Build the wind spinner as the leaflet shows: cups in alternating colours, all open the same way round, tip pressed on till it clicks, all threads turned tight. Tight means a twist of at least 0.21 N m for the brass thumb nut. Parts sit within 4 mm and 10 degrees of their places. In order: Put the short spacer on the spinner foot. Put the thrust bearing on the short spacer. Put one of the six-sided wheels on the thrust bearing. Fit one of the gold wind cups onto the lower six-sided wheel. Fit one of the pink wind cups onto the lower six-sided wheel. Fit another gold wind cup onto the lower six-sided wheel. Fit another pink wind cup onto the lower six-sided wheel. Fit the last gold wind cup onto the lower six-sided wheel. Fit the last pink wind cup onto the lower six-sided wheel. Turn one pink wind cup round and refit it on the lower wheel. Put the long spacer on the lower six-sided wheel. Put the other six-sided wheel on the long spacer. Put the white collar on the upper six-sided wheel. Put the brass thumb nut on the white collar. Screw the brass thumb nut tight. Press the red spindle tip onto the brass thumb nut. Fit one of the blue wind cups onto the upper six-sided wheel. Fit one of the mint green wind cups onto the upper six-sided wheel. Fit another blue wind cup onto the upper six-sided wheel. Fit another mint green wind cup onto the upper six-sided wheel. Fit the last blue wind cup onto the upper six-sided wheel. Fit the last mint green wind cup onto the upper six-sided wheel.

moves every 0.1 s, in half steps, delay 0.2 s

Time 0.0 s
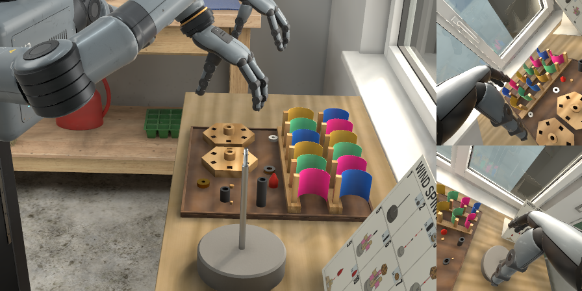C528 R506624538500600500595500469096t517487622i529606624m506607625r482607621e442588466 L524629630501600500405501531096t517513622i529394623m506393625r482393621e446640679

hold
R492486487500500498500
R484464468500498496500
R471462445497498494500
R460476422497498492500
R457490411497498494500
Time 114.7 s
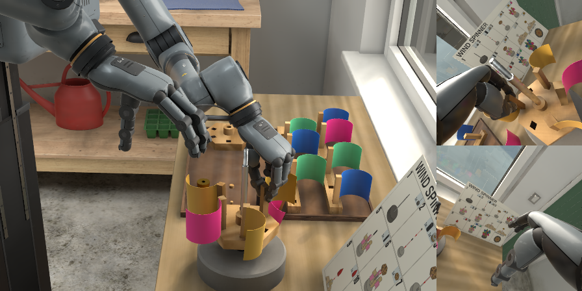C528 R480607457521598494593478471096t517487622i529606623m506607625r482607621e366532451 L524661513505600498420505560000t517466623i524445625m506455563r486457556e473628614

hold
Lt503486496i499513495
Lt501495499i499505499
Lt500501500i500499500
hold
Lt501502500i500499499
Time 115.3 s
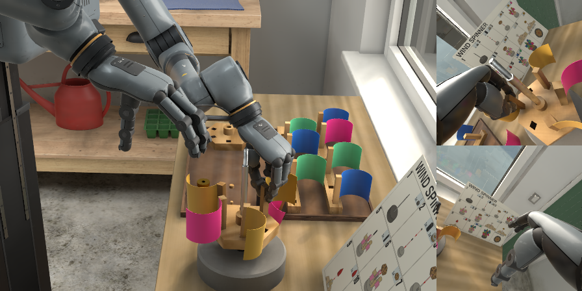C528 R480607457521598494593478471096t517487622i529606623m506607625r482607621e366532451 L524661513504600498420505560000t516466623i524444625m506455563r486457556e473628614

Lt501502500i500498500
Lt501506500i501493500m500501502r500501502
Lt501506500i501492500m500501505r500502505
Lt500503500m500500506r500503506
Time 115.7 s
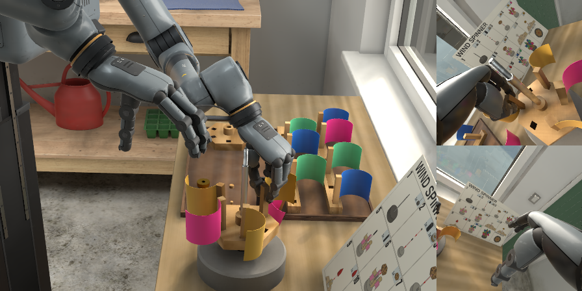C528 R480607457521598494593478471096t517487622i529606623m506607625r482607621e366532451 L524662513504600498420504560004t516469623i524442625m506455563r486457556e473628614

Li500498500m500500506r500502506
L500498500m500500506r500501505
L500488500m500501505r500500504
L500476500
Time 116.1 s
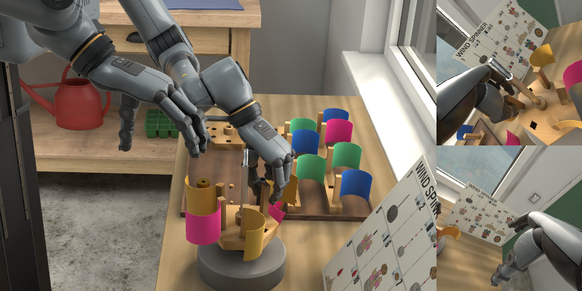C528 R480607457521598494593478471096t517487622i529606623m506607625r482607621e366532451 L524662513504600498420505560012t517473623i525434625m506456570r487460562e473628614

L500464502
L503452506
L511442523500504500500e522488515
L519442544500510500500
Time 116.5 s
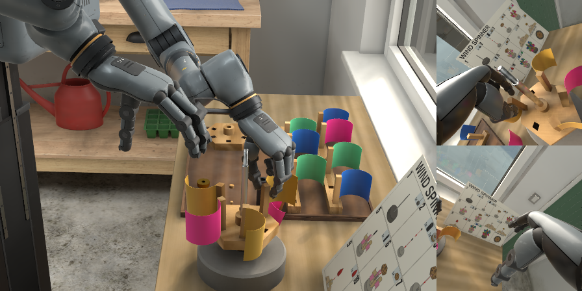C528 R480607457521598494593478471096t517487622i529606623m506607625r482607621e366532451 L524657513504600498420505560011t517473623i525435625m506457575r487460566e474628613

L531462571500514500500
L539488590500514502500
L542508596498514502500
L542516596498514502500
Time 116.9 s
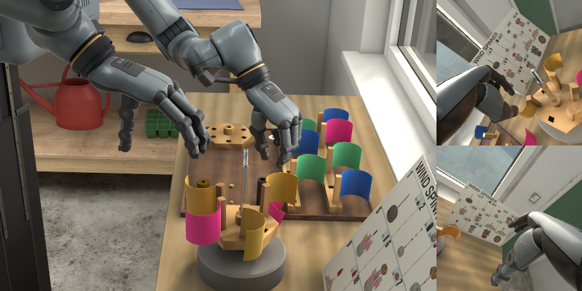C528 R480607457521598494593478471096t517487622i529606623m506607625r482607621e366532451 L528646523505600498425505565011t517473623i525435625m506457575r487460566e477625621

L542522596500512500500
L542524594500512500500
L542526594500512502500
L544526595498512500500
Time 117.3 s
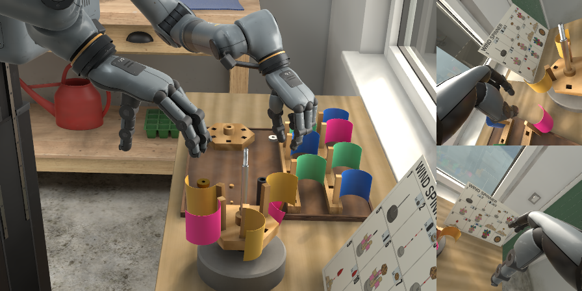C528 R480607457521598494593478471096t517487622i529606623m506607625r482607621e366532451 L537649544504600497432505573011t517473623i525435625m506457575r487460566e474621639

L542526596498514500500
L542526596500514502500
L542524594500512502500
L542524594498512500500
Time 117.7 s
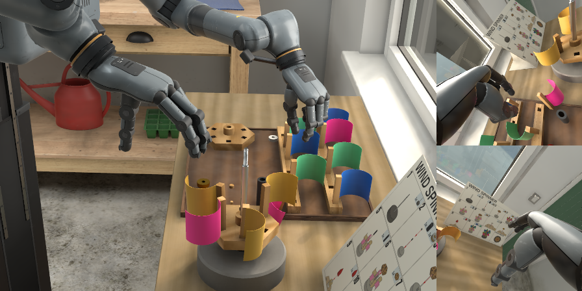C528 R480607457521598494593478471096t517487622i529606623m506607625r482607621e366532451 L547655565503600496440505580011t517473623i525435625m506457575r487460566e471614653

L542526594498514500500
L542526594500514500500
L542524594500514500500
L540524594500514502500
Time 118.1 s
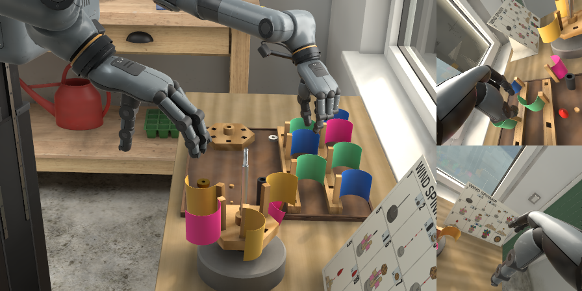C528 R480607457521598494593478471096t517487622i529606623m506607625r482607621e366532451 L556660586502600495448505585011t517473623i525435625m506457575r487460566e471606661

L542524594500514502500
L541524592500514500500
L534522576500512500500
L525516557500510500500
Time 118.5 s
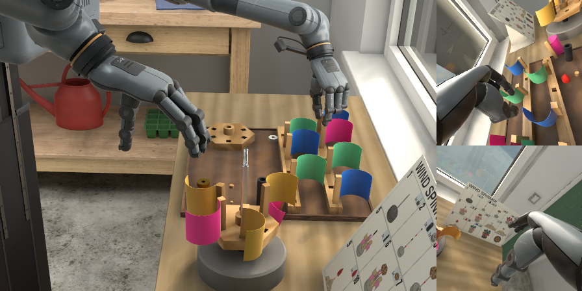C528 R480607457521598494593478471096t517487622i529606623m506607625r482607621e366532451 L565666607500600494458506590011t517473623i525435625m506457575r487460566e475603661

L514508533
hold
hold
hold
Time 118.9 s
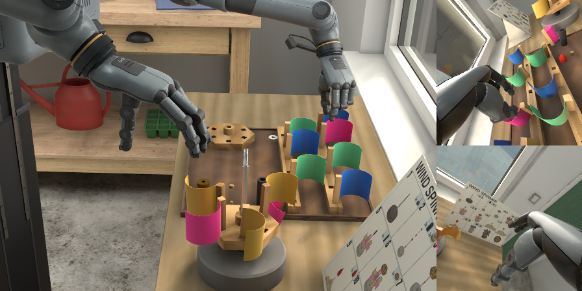C528 R480607457521598494593478471096t517487622i529606623m506607625r482607621e366532451 L571669620500600493464506593011t517473623i525435625m506457575r487460566e480603657

L492518501502498500500
L486534502
L488538499
L496534500t500498500i500502500
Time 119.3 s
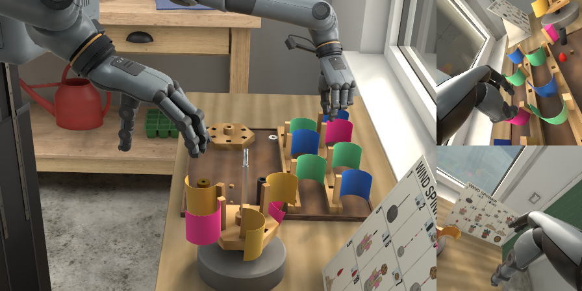C528 R480607457521598494593478471096t517487622i529606623m506607625r482607621e366532451 L571670620500600494464506593011t517473623i525435625m506457575r487460566e479603657

L498532500t500495500i500504500
L500528498i500505500
L500516500t500496500i500505500
Lt500496500i500505500
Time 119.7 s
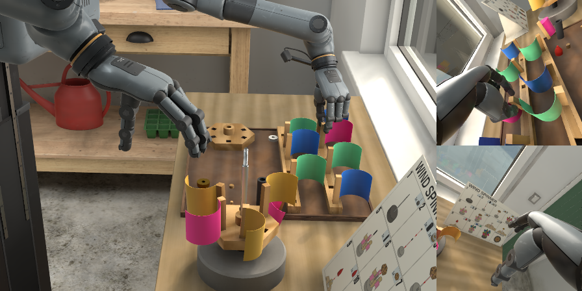C528 R480607457521598494593478471096t517487622i529606623m506607625r482607621e366532451 L569679620500600494464505593008t517471623i525436625m506457575r487460566e479606654

Lt500496500i500505500
Lt500496500i500505500
Lt501495498i500506497
Lt501488496i499512495m500500497r500500497
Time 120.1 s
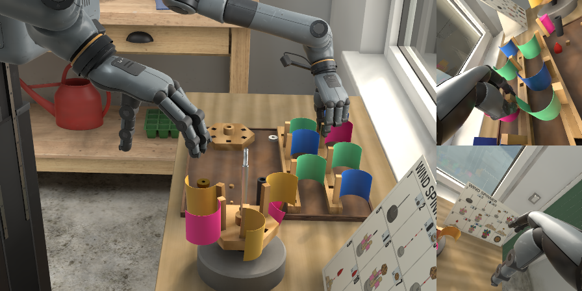C528 R480607457521598494593478471096t517487622i529606623m506607625r482607621e366532451 L569681620500600494464505593001t517467624i524442625m506457575r487460566e479607653

Lt502482493i498517492
L500498500m500500497r500500497
L498494500t503483494m500500497r500500497
L500488500i499517493m500500497r500500497
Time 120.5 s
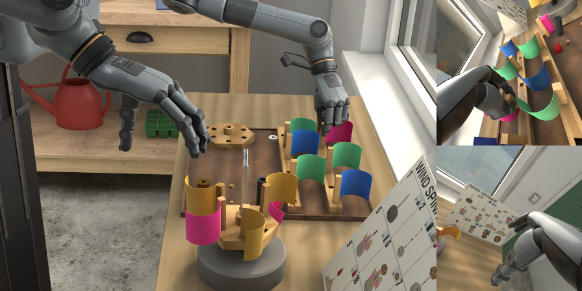C528 R480607457521598494593478471096t517487622i529606623m506607625r482607621e366532451 L569681620500600494464505593000t516465623i524444624m506457572r487460564e479607654

L500486500m500500497r500500497
L498482500
L498474500m500500497r500499497
L500464500
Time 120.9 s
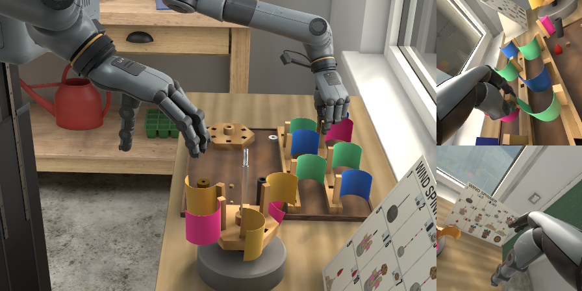C528 R480607457521598494593478471096t517487622i529606623m506607625r482607621e366532451 L569679620500600494464505593000t516465623i524444625m506456569r487460560e479606655

L500454498m500500497
L499436492t505484494m500499498r500499499
L496420480500504500500e497468527
L493416461500508500500e503466522
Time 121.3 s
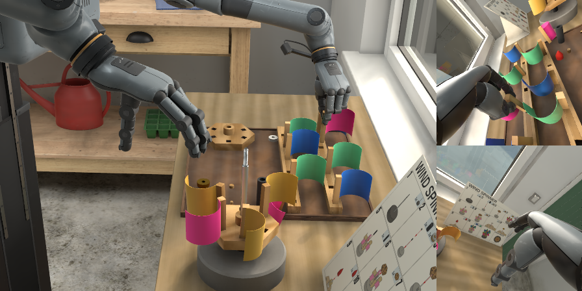C528 R480607457521598494593478471096t517487622i529606623m506607625r482607621e366532451 L568672620500600495464505593000t515465623i524444625m506456565r487459558e477604658

L490420439500510502500
L486432421498510502500
L485446411498510500500
L484458405500510500500
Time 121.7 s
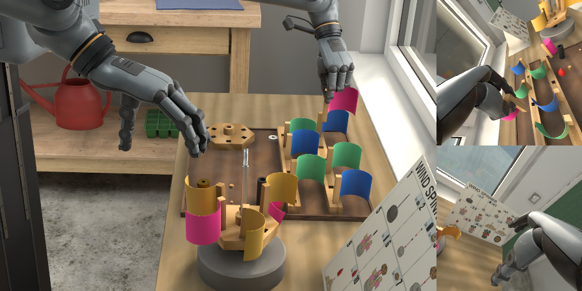C528 R480607457521598494593478471096t517487622i529606623m506607625r482607621e366532451 L567656614500600495467505594000t515464623i524444625m506456564r487458557e478597662

L484468401500510500500t506484495i499517492m500499499r500499499
L483474397500510500500
L479478396498510500500
L475478398498512498500
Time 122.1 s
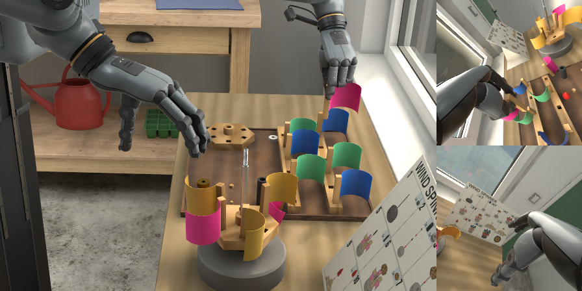C528 R480607457521598494593478471096t517487622i529606623m506607625r482607621e366532451 L564644594500600495474505597000t515464623i524444625m506455564r487458557e482597659

L474478400500512498500
L470480403500510500500
L466480401500510500500
L462478402500510498500
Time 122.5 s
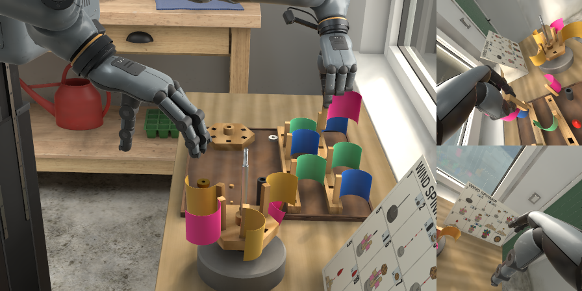C528 R480607457521598494593478471096t517487622i529606623m506607625r482607621e366532451 L558639568500600495484505599000t516465623i524444624m506455563r486457556e488599650

L458478404500510498500
L454478407498512500500
L453478409498512500500
L449480410500510498500
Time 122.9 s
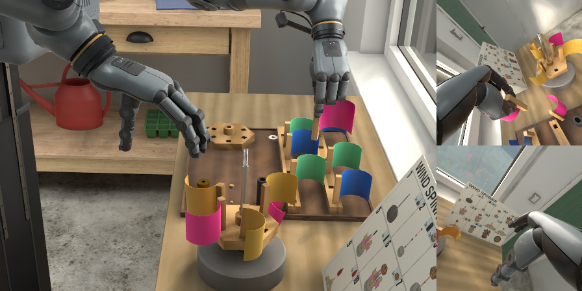C528 R480607457521598494593478471096t517487622i529606623m506607625r482607621e366532451 L550634546500600495491505600000t516465623i524444624m506455563r486457556e494601640

L447482410500510500500t506482494i499516493
L445492410500510500500
L445504412500512498500
L448526418498512498500
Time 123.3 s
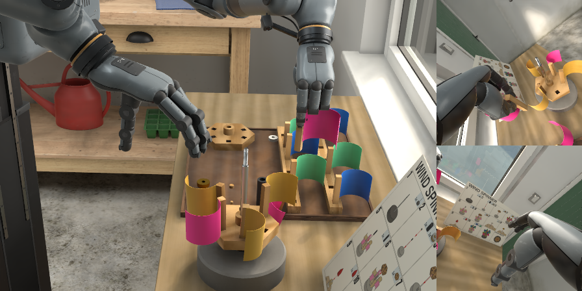C528 R480607457521598494593478471096t517487622i529606623m506607625r482607621e366532451 L540630528499600495499505600000t516466623i524444624m506455563r486457556e498602627

L453548425498510500500
L465572444498508500500
L478586464498506498500
L488582481500504498500
